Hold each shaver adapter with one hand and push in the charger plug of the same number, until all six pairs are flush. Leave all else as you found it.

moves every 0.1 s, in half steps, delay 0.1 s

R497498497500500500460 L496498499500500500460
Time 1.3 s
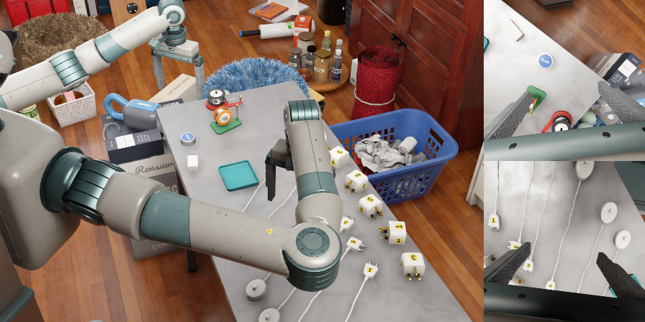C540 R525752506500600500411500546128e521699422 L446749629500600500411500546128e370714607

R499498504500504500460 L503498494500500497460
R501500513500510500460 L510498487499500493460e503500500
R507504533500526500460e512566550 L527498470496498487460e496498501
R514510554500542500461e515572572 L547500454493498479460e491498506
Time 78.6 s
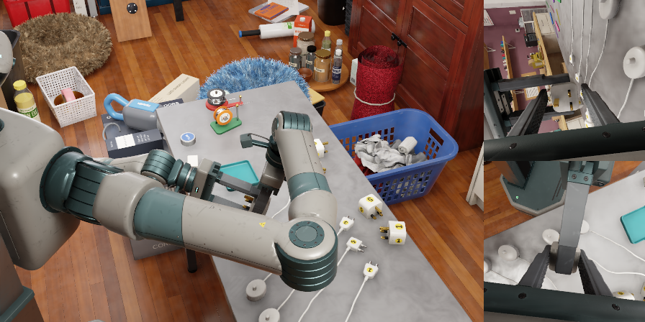C540 R500752505473596508526499597049e518688415 L504750504592529475473596508065e377769561

L499498499
hold
hold
hold
hold
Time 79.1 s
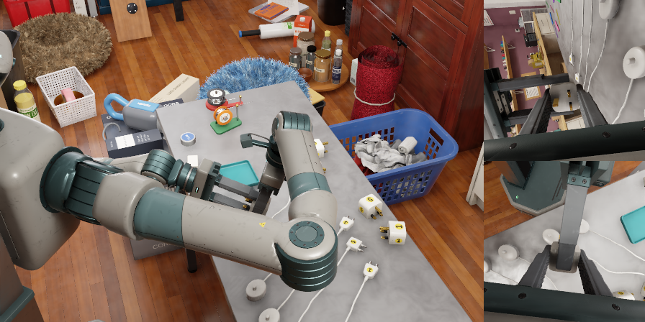C540 R500752505473596508526499597049e518688415 L504750504592529475472596508044e377769561

R497498500500500500519
hold
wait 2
R499492499
R501480499
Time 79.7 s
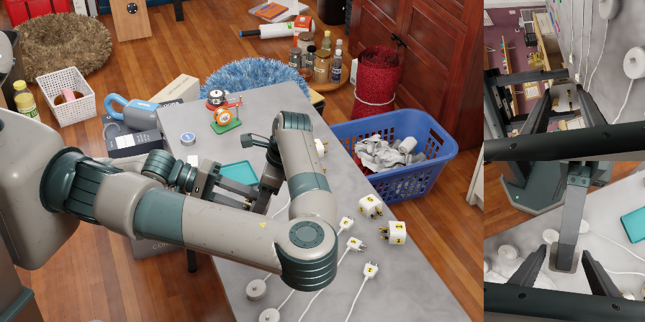C540 R500752505473596508526499597068e518688415 L504750504592529475472596508044e377769561

R511456497501498499500
R525430494503496497500
R552432499506482492500
R588462509511458483500
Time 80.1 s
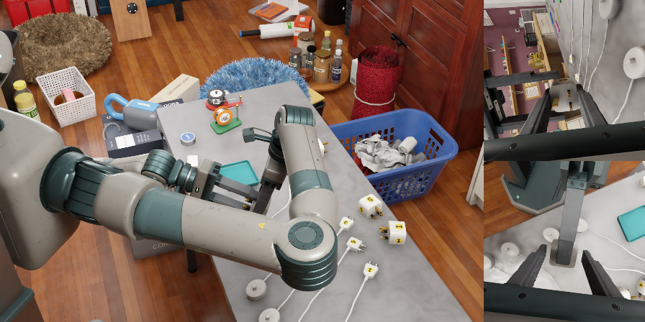C540 R503746505473596509525498597068e517688415 L504750504592529475472596508044e377769561

R612506519516438473479
R623538527517428469500
R624556529516424465500
R621562529511424463500
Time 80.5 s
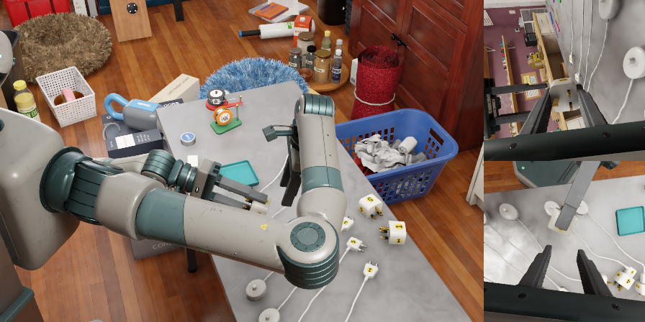C540 R520744508482598510494489599047e519691418 L504750504592529475472596508044e377769561

R621564529510422462500
R623564530507422462500
R619568529503426463500
R610574526502432465500
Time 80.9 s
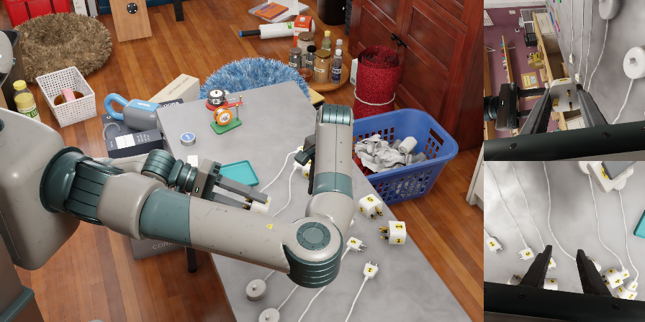C540 R541755513497599512448488585047e521697423 L504750504592529475472596508044e377769561

R585576520500446472500
R554576512500466480500
R525566506500482489500
R507550501
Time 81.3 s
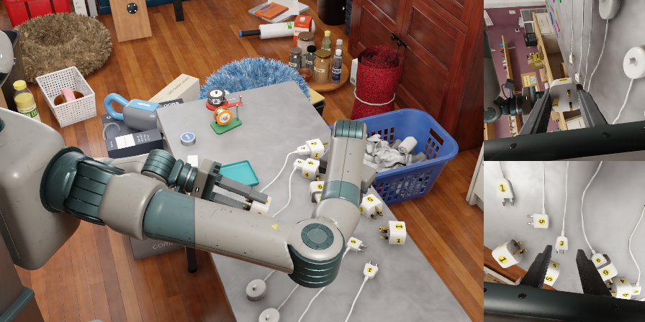C540 R557768517508599514422498562047e523703428 L504750504592529475472596508044e377769561

R500528500
R499512499
hold
hold
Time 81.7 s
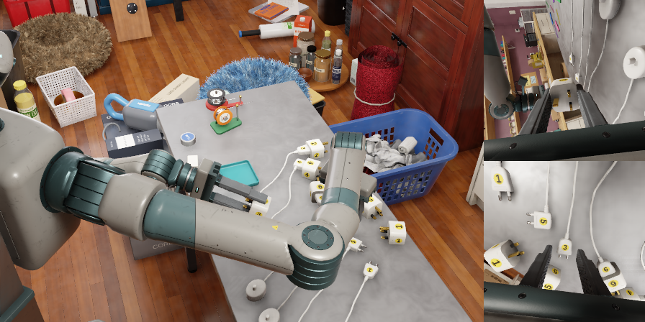C540 R558775518510599514420499560047e522705428 L504750504592529475472596508044e377769561

hold
R497502500
R496510501
R496520501
R497526500499502499500
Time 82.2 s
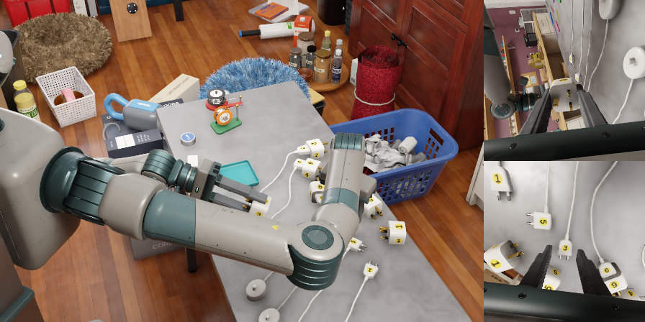C540 R558776518510598514420500560047e522705428 L504750504592529475472596508044e377769561

R497524500
R497520500
R497512500
R499506499
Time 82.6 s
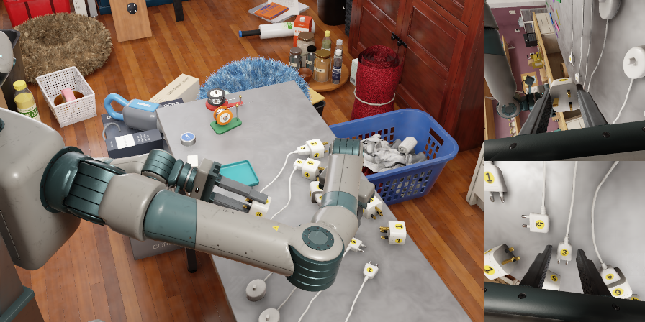C540 R558781518511599513420500560047e523707429 L504750504592529475472596508044e377769561

R499502499
hold
hold
R497496500500500500472
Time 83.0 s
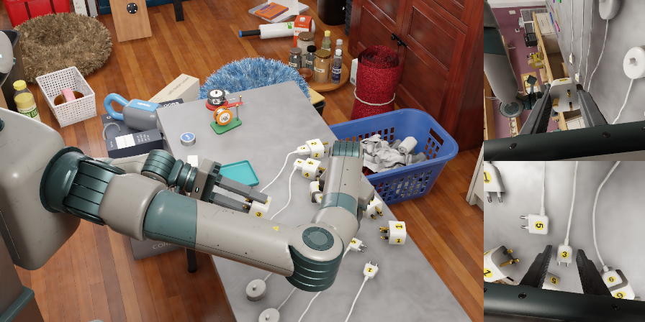C540 R558782518511599514420500560047e522707429 L504750504592529475472596508044e377769561

hold
R497498500
hold
hold
hold
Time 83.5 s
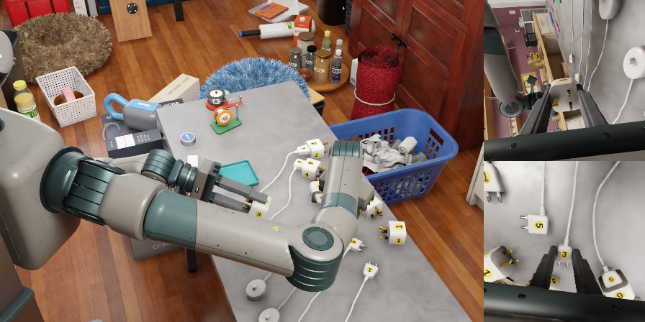C540 R558782518511599514420500560031e522707429 L504750504592529475472596508044e377769561

R497484497
R494466494500498500500
R486434489500494500500
R477410483500484503500
R462410476497460506500
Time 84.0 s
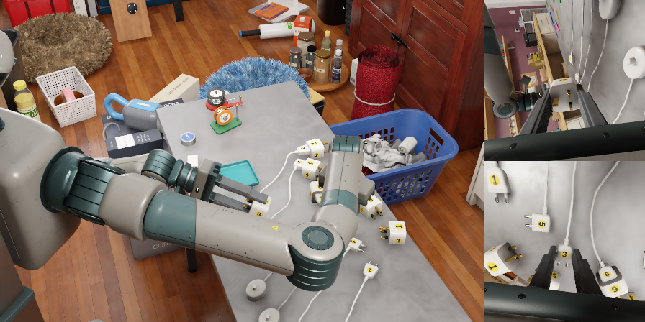C540 R557775517510598514419500559031e522705428 L504750504592529475472596508044e377769561

R451426473496436510500
R441450471497420511500
R439466473500414514500
R439476476503412514500
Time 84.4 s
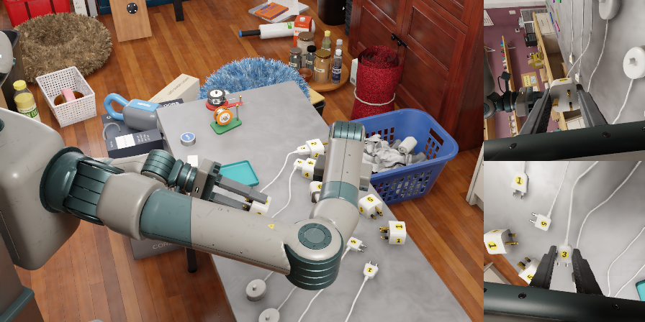C540 R549764512500599514403497525031e521698423 L504750504592529475472596508044e377769561

R439480476506412514500
R439482476510412513500
R442482476513414513500
R441482477517414511500
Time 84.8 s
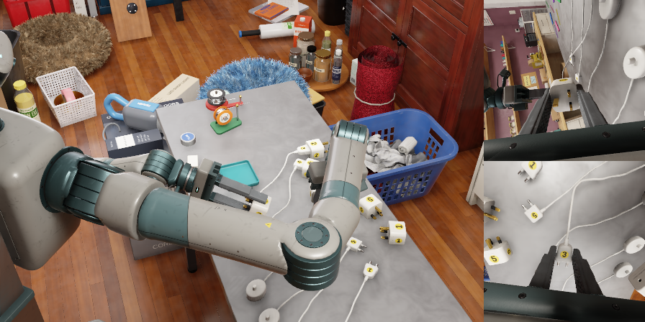C540 R539761508485598514404489473031e520694420 L504750504592529475472596508044e377769561

R442480476518414513500
R441480474524414513500
R439480476525416514500
R441480477527422513500e493488484
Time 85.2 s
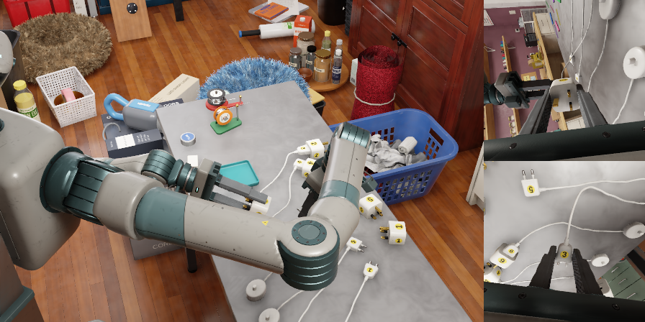C540 R530758504470595513431489428031e518690416 L504750504592529475472596508044e377769561

R442480481525428511500e494496489
R442480487523442509500e494496489
R443482494518456507500
R450484501
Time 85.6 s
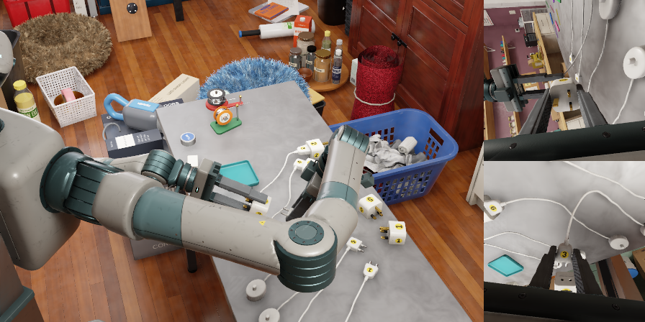C540 R520755501459590513466498406031e517687414 L504750504592529475472596508044e377769561

R463486503506488503500
R477490503
hold
hold
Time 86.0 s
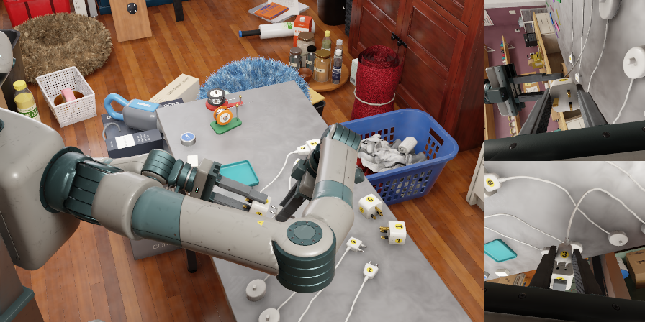C540 R514753501457589512474501403031e516686413 L504750504592529475472596508044e377769561

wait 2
R494496500
R493496501
R489494503
R486494503
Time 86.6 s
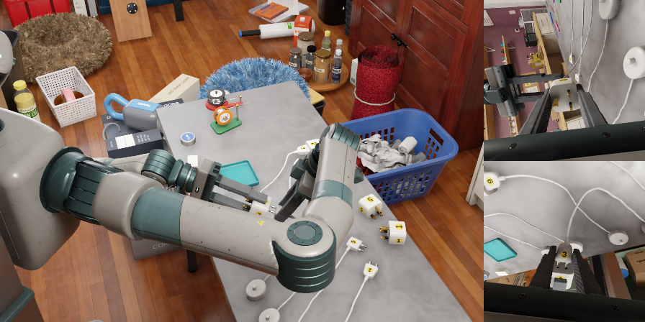C540 R514753502456589512474501403031e516686413 L504750504592529475472596508044e377769561

R484494504
R484494501
R483492503 L499496499
R483492503
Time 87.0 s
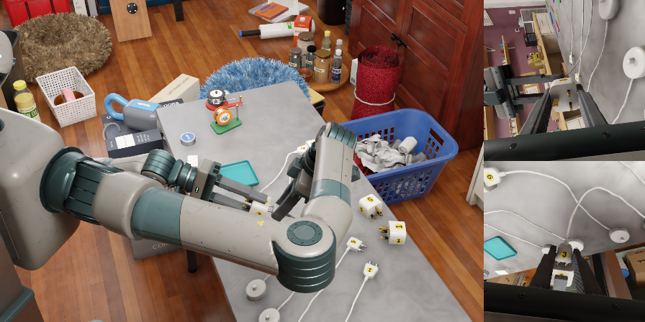C540 R512752502457589512474501403031e516686413 L504750504592529475472596508044e377769561

R482492504501500501500 L503498497
R482494504 L506500497
R479494504 L507500496
R476492504 L509502494
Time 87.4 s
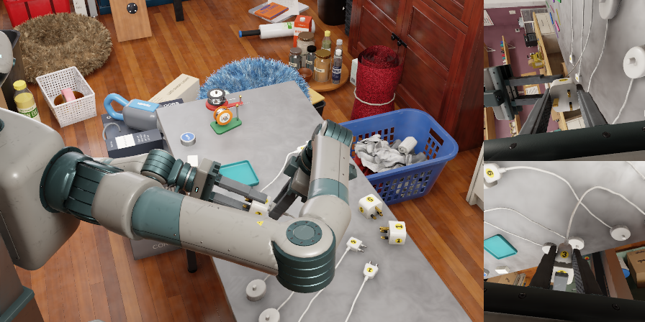C540 R511752503457590513474501404031e516686412 L504750504592529475473596508044e377769561

R475492506 L511502494e511490500
R475492506 L513502493e514484509
R497498500501500501500 L497498500e503500497
R497500500501500504500
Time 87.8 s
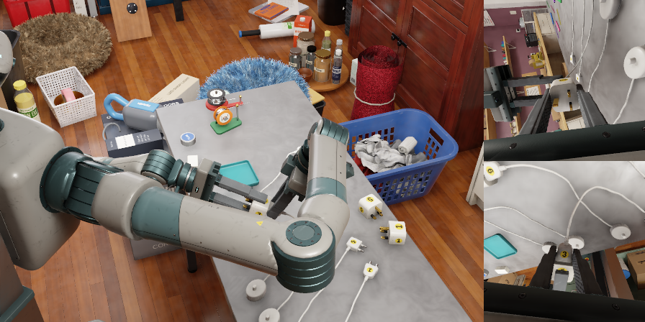C540 R509751503459590512473501404031e516686412 L504750504593528475473596508044e377768562

hold
hold
hold
hold
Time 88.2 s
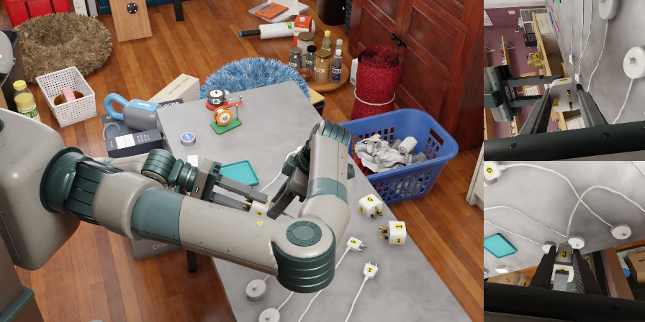C540 R510751503457590513473501404031e516686412 L504750504592529475472596509044e377769561

R497498500501500501500 L497498500499500499519
hold
hold
hold
L492496500
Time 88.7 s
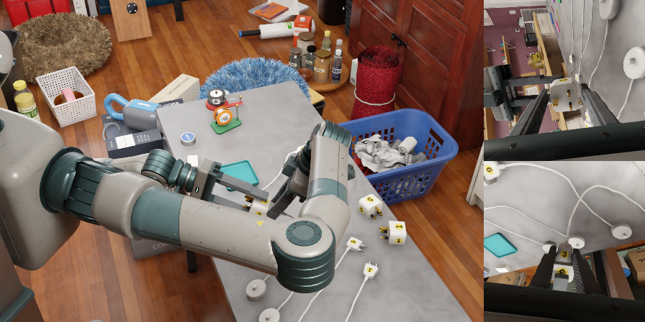C540 R509752503457589513474501404031e516686412 L504750504592529475472596508063e377769561

L472488506
R499498499 L445480512
R507500496 L415472522e457510537
R523506497499504499500 L399468526e447510546
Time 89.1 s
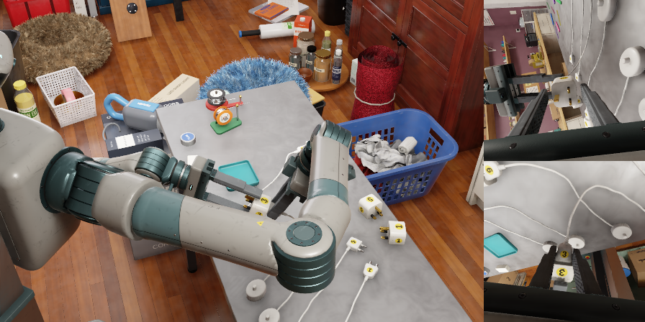C540 R510752503457589513474501404031e516686412 L499748506592529475473596508063e375770562

R542516512493516493500 L402468526
R558526530486532486500 L418474522
R568534551480550477500 L442482515
R568538565479560473500 L462488510
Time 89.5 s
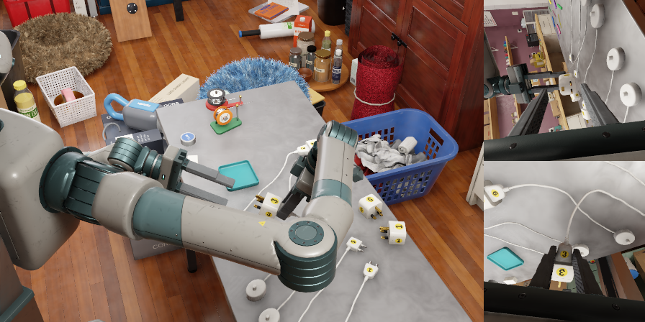C540 R517755506462592513463498407031e517688414 L483743510593529475473596508063e366772569

R563544572482566470500
R555552570485562473500
R541562553490548479500
R527568535494530486500
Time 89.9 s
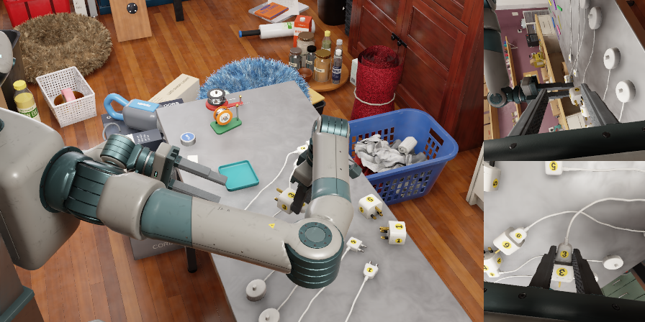C540 R528764517482598513431497428031e522699424 L480742511592529475472596508063e364773571

R513566518500516492500
R504556507
R500540503
R496524501
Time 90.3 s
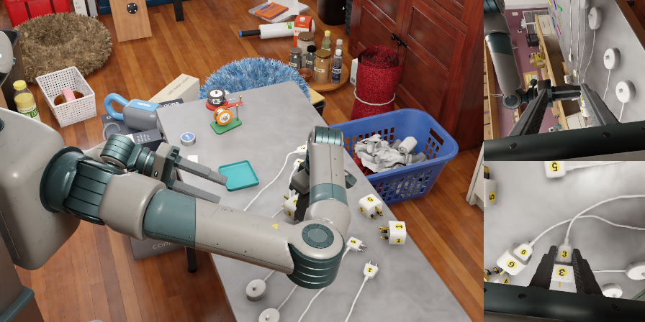C540 R531775521488598513424500435031e523705428 L480742511592529475472596508063e364773571

R497510503
R497502500
hold
hold
R499498499499500499516 L497498500500500500474
